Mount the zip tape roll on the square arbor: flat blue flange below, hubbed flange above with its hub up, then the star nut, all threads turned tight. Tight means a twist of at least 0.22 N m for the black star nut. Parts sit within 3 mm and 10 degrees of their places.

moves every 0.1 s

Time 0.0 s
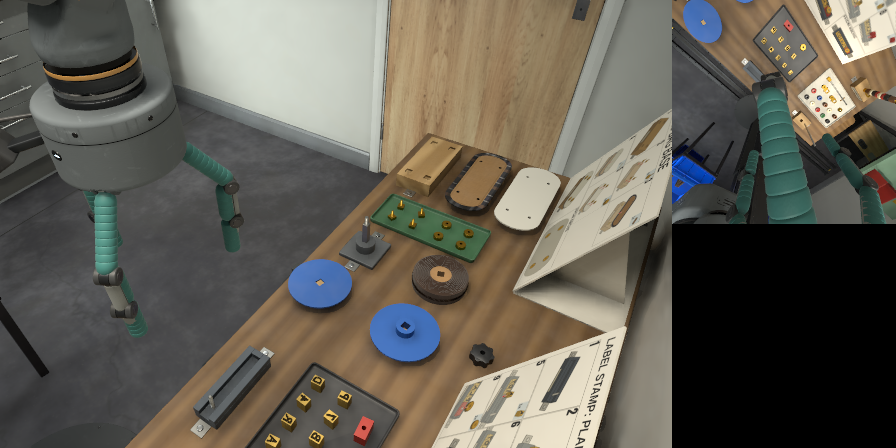C542 R458593338500600501584500446128e402507354

hold
B501500498
B505500492
B511500484
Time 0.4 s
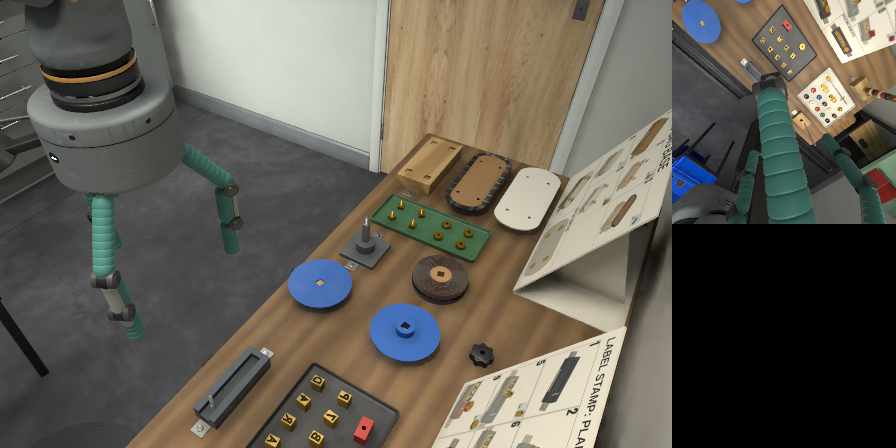C542 R458593337500600501584500445128e402507354

B516500475
B521500468
B526501460
B532503453
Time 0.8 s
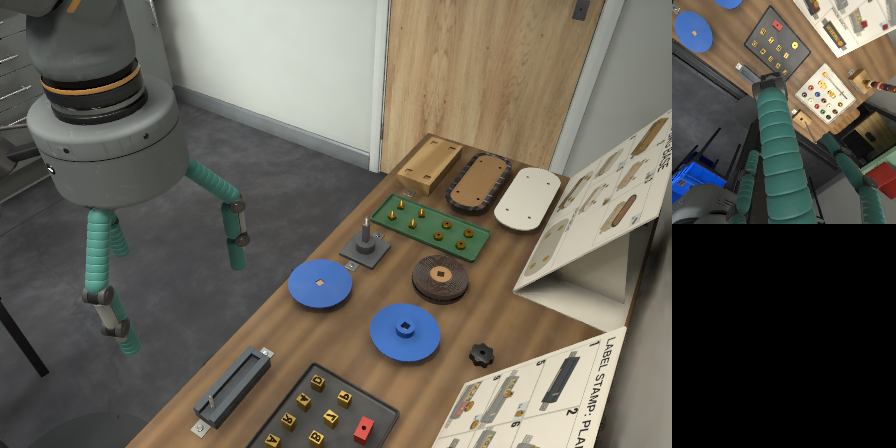C542 R460593332500600501577500436128e405507355

B537504447
B542505441
B545508435
B549512430
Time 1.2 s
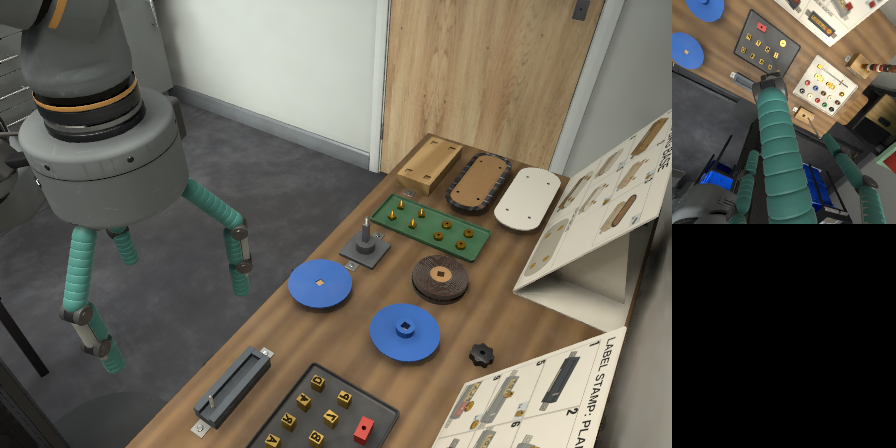C542 R460593327500600501564500423128e411507359

B552515426
B555519423
B556523421
B556527419
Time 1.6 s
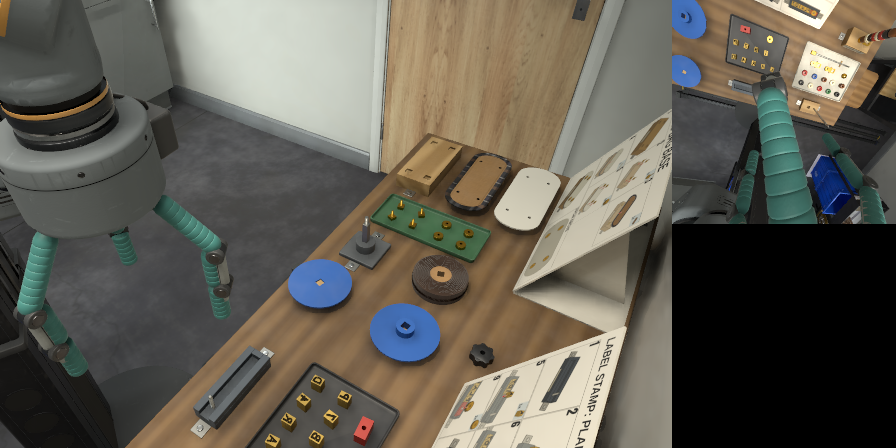C542 R456593325501600501544500410128e416507367

B555531418
B553534417
B550537418
B546540420
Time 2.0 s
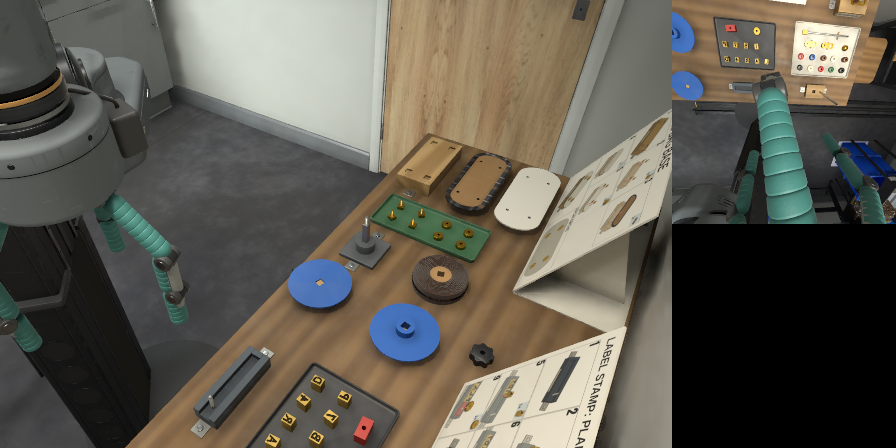C542 R447593329501600500520500402128e419507378

B543541422
B538540425
B532540430
B528538434
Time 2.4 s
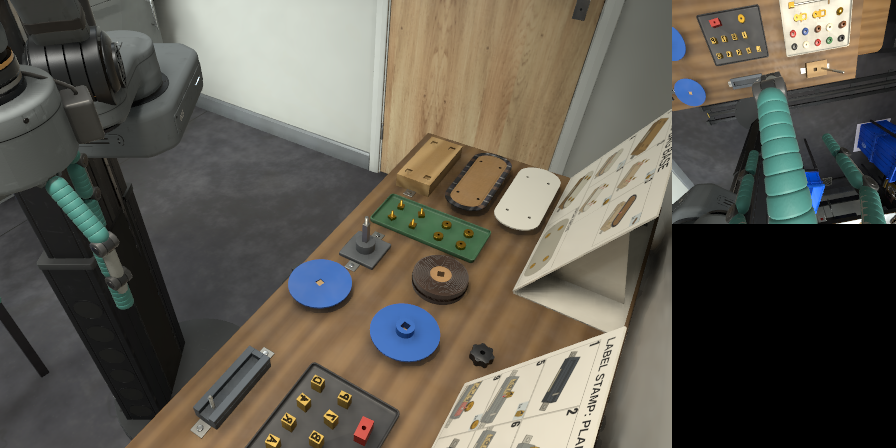C542 R434593337501600500498500400128e419507392

B523535439
B518533445
B515529451
B512525458
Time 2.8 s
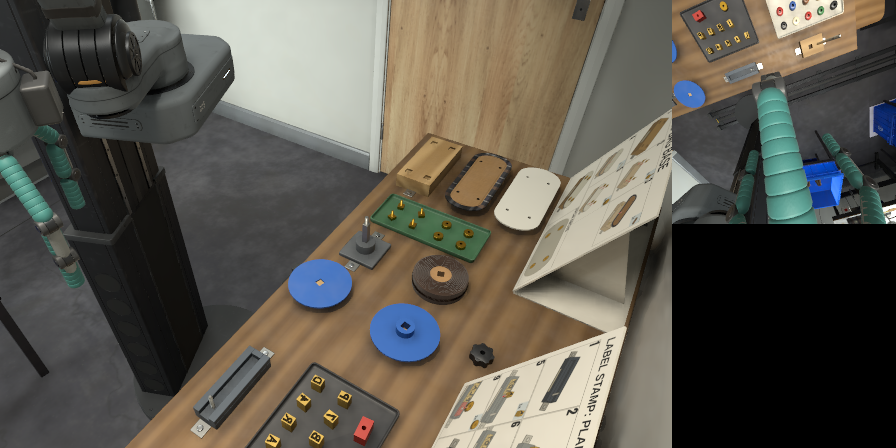C542 R423593346501600500482500402128e417507402

B509520466
B506515474
B504511481
B502506489
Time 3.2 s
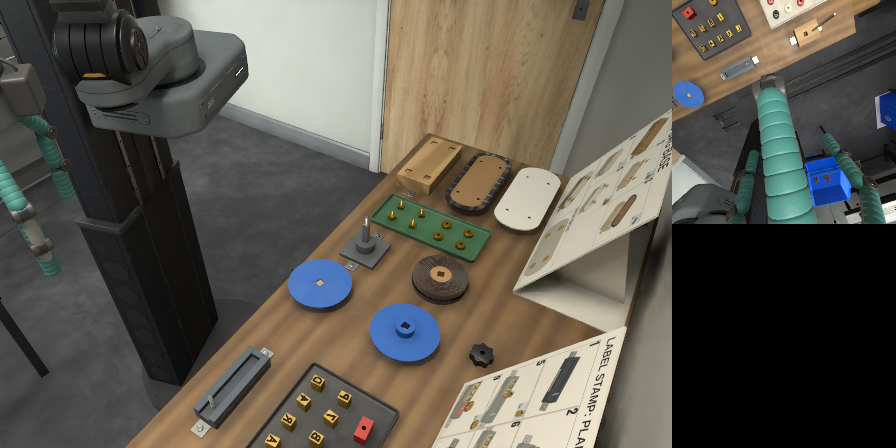C542 R417593350501600500475500403128e416507408

hold
hold
hold
hold
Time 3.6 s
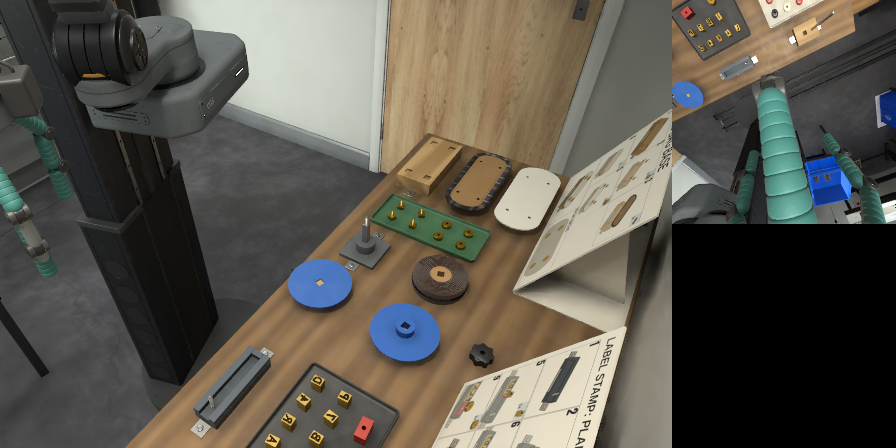C542 R417593350501600500474500403128e415507408

hold
hold
hold
hold
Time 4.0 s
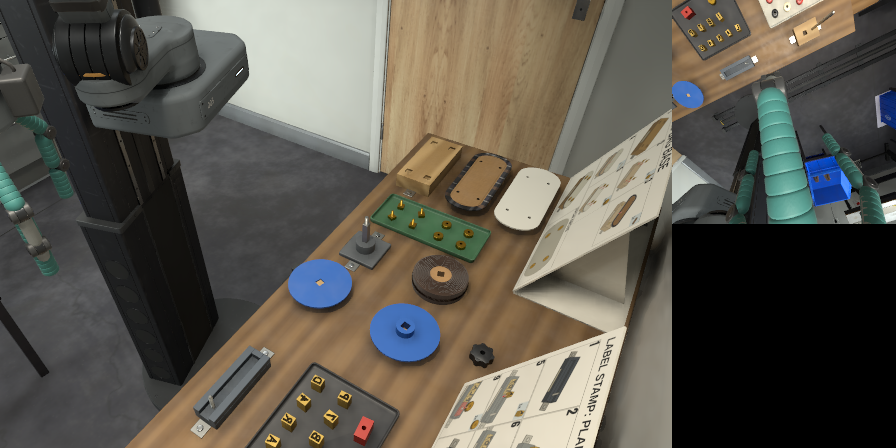C542 R417593350501600500474500403128e415507408

R500503500e500503500
R500510500e500510500
R500518500e500517500
R500524500e500521499
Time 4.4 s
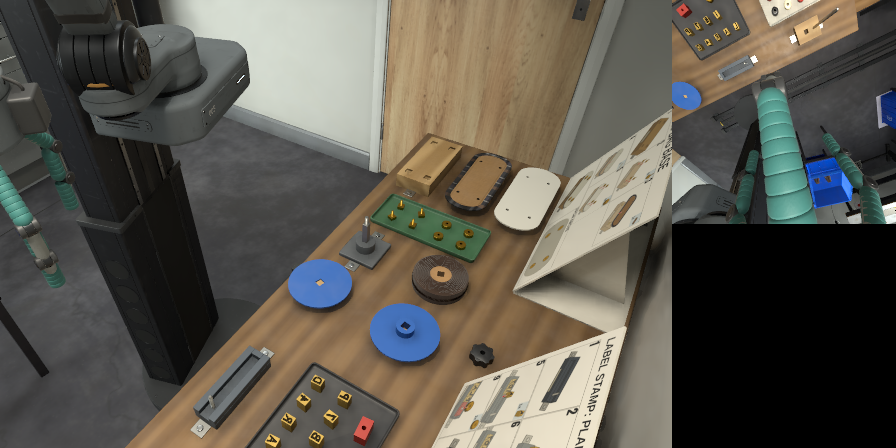C542 R417599350501600500474500403128e415511408

R500525500e500521499
R500523500e500520500
R500521500e500520500
R500519500e500520500
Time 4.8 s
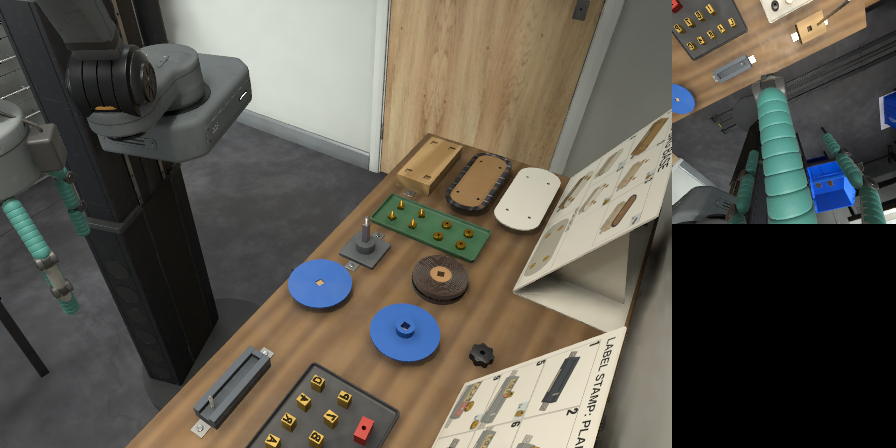C542 R417608350501600500474500403128e415520408

R500519500e500520500
R500518500e500520501
R500513500e500520501
hold
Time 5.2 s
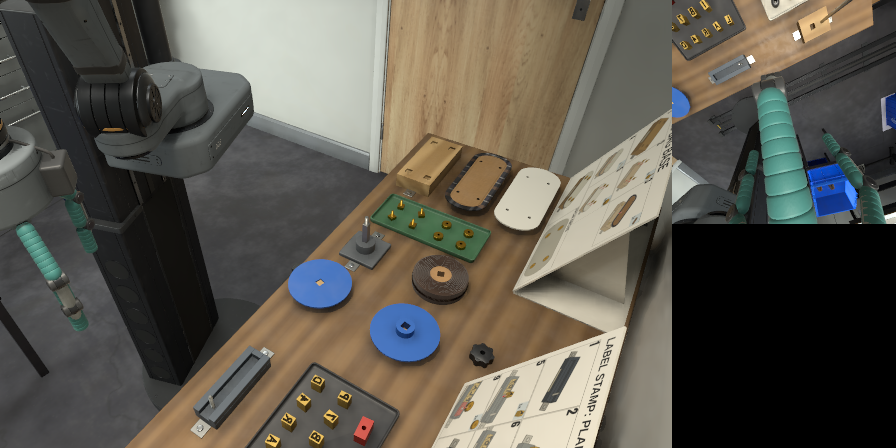C542 R417615350501600500474500403128e415529408

hold
R500500500
hold
hold
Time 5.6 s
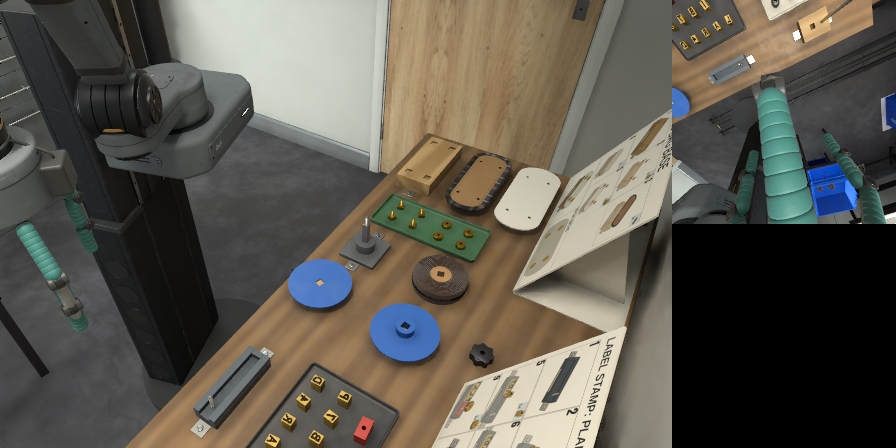C542 R417615350501600500474500403128e415530408

R508505507
R517509514
R527513521
R534517527
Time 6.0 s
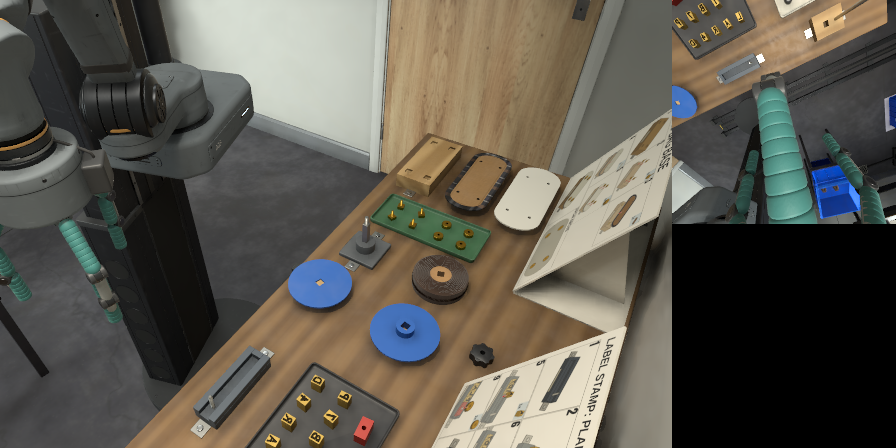C542 R426620357501600500474500403128e418528413

R536519529500500501500
R537518530
R537518530
R537519530
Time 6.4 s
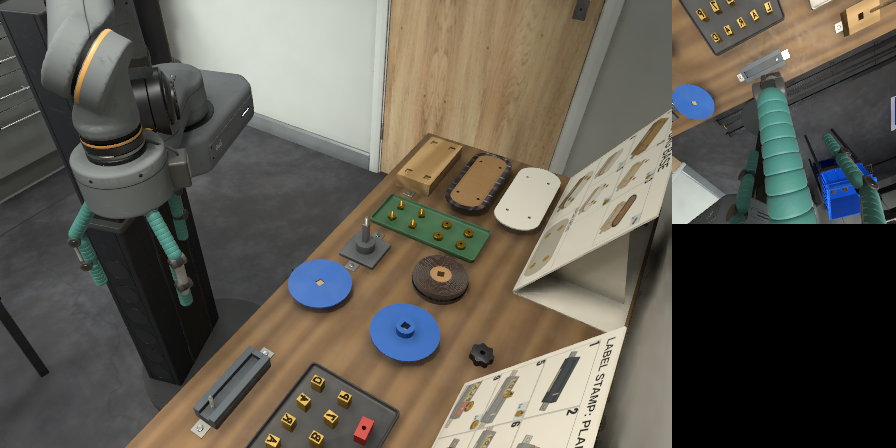C542 R442628370499600499474499403128e426527420

R537519529
R537518529
R536518529
R536518530
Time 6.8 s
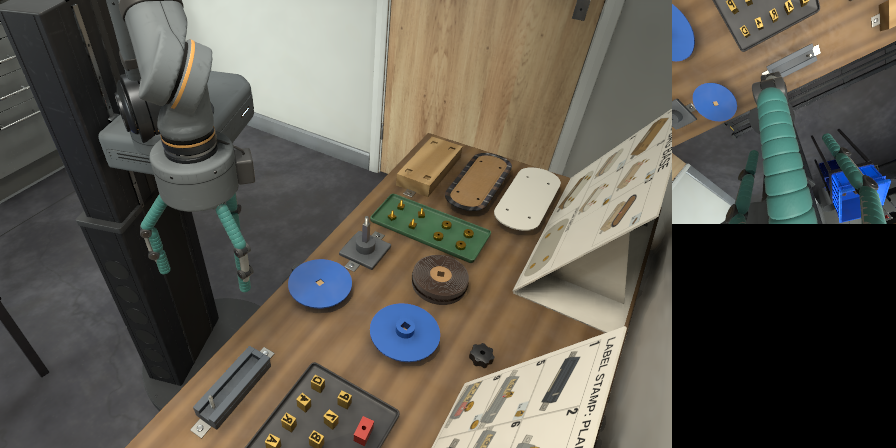C542 R458636383499600500474499403128e434526424

R537518530
R537518529
R536519529
R535519528500499499500
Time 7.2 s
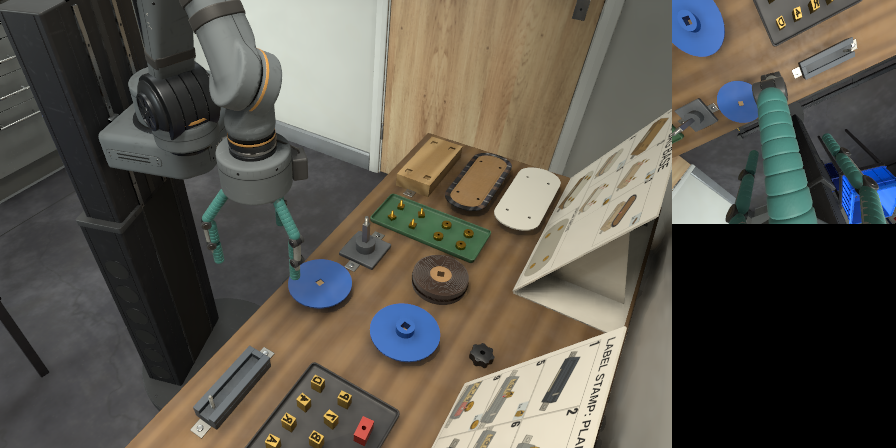C542 R474645396499600500474499404128e446527426

R533521527
R530523525
R528525522
R524526519
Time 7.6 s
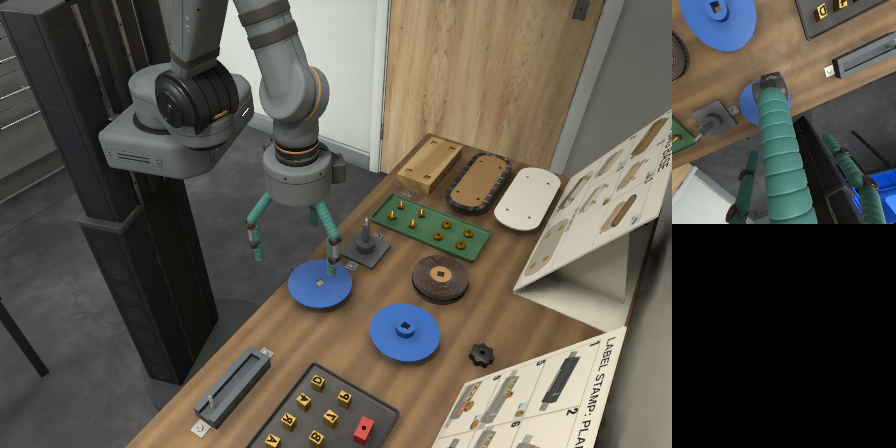C542 R487655407499600500474499403128e462529425

R520529516
R515531512
R510531507
R506530503e525522484
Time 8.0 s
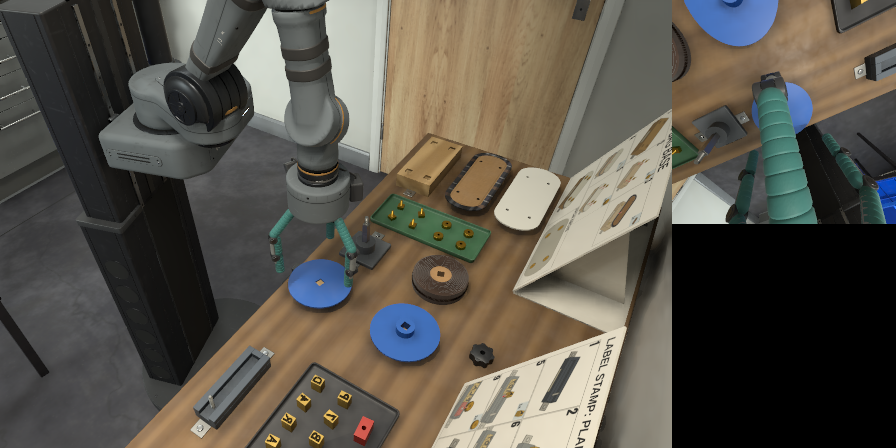C542 R493669412499600500474499403128e479536421

R502527501
R499521500
R500512500
R500505501500500499500
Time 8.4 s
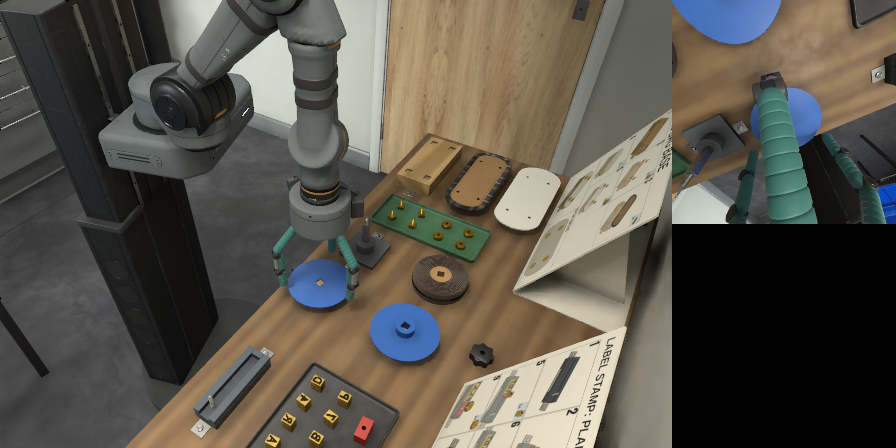C542 R493677412500600500474500403128e485544416

hold
hold
R498505498
R497510498e496509496
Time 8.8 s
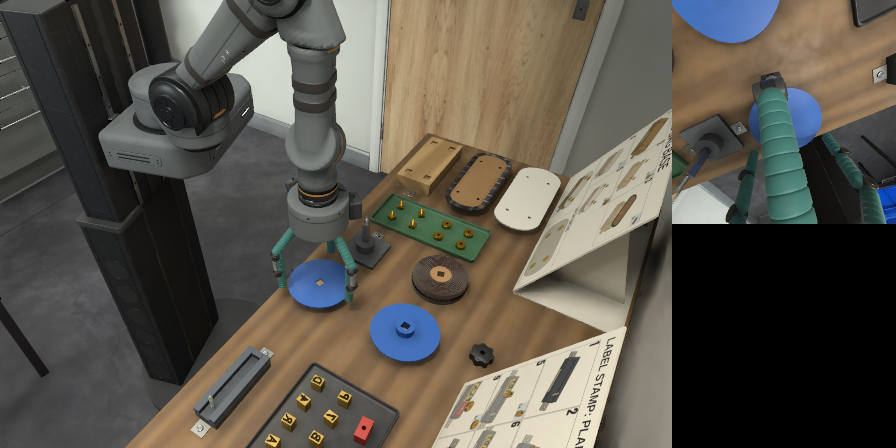C542 R493677412500600500474500403128e485545415

R497513499e494512497
R497513500500500500479
R499509500
R501505500
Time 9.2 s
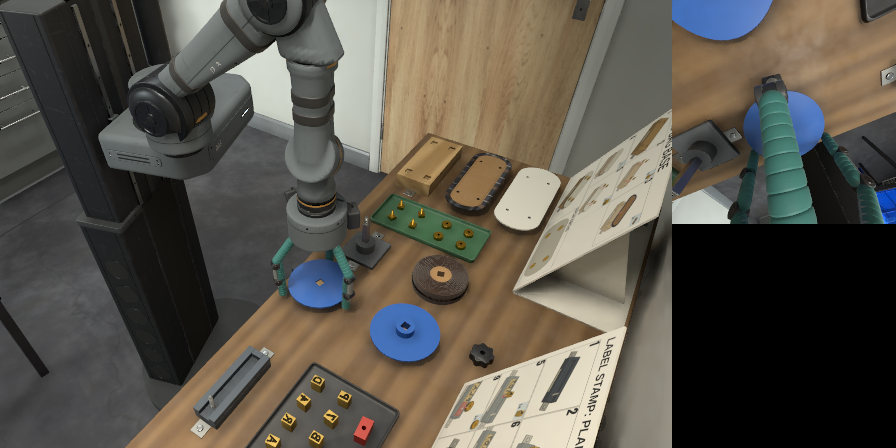C542 R492683411500600500474500403120e485549414

hold
hold
hold
hold
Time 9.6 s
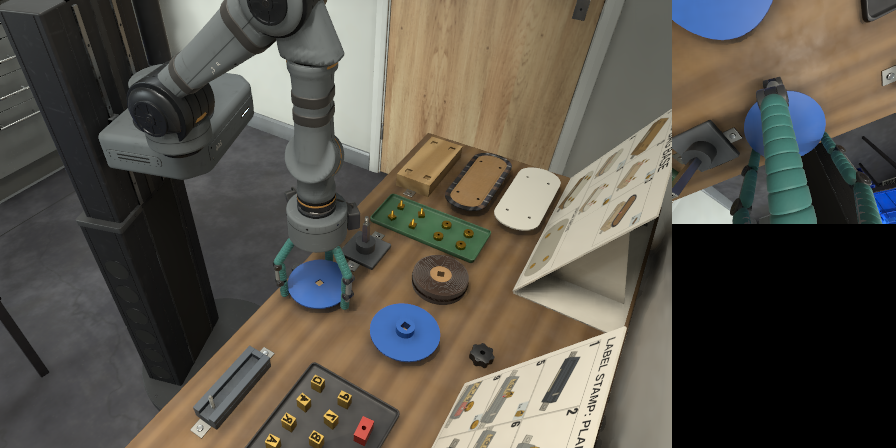C542 R492683411500600500474500403117e485550414

hold
hold
R500491500e489493503
R500479501500499500500e478483508
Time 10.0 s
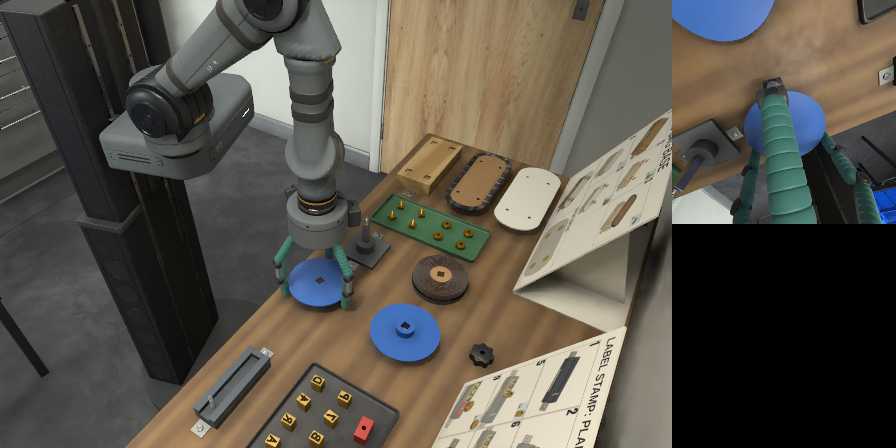C542 R492680411500600500474500403117e483548415

R501466502500496500500e469475512
R504458505500494500500
R512457514500493500500
R520464524500492501500
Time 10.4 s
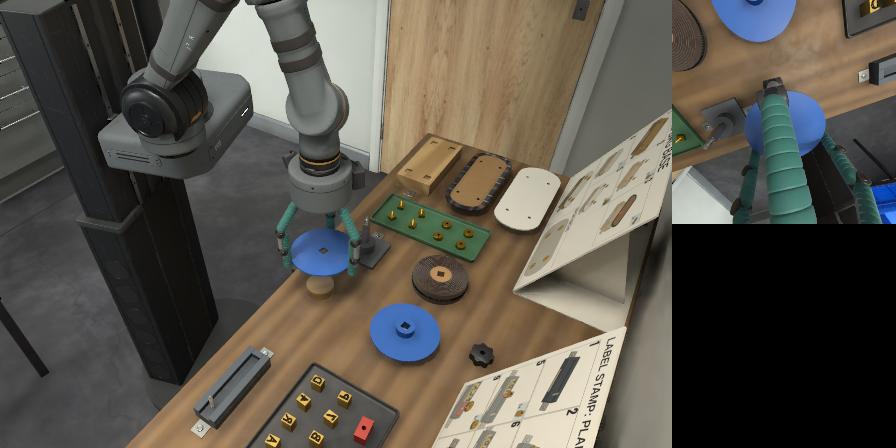C542 R495662416501600500483500401117e469537422

R528475532500492501500
R533487537500492501500
R534496538501492500500
R532501536501492500500
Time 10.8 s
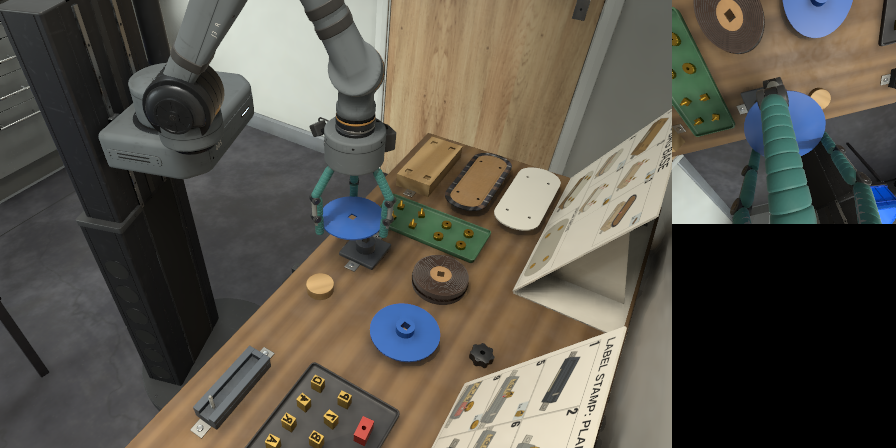C542 R509657431499600500495500400117e474534433

R523507526500492499500
R513512515500493499500
R506511506501496499500
R502508502
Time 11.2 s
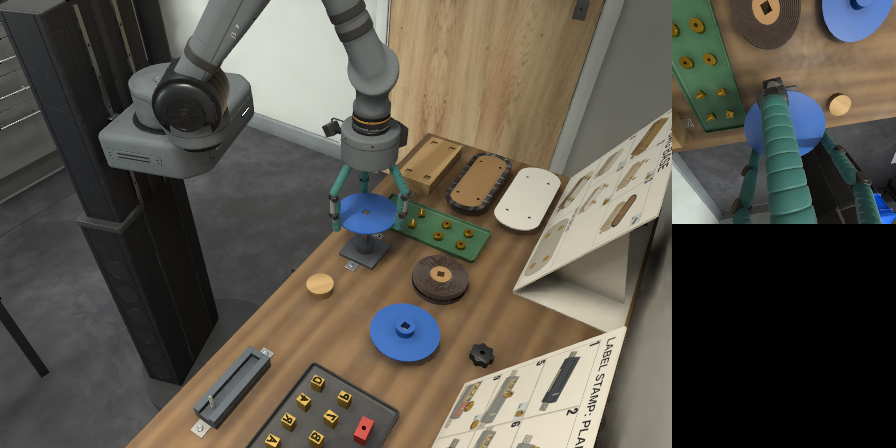C542 R514662437500600500504500400117e482537437

R500505500
hold
hold
hold
R500505500
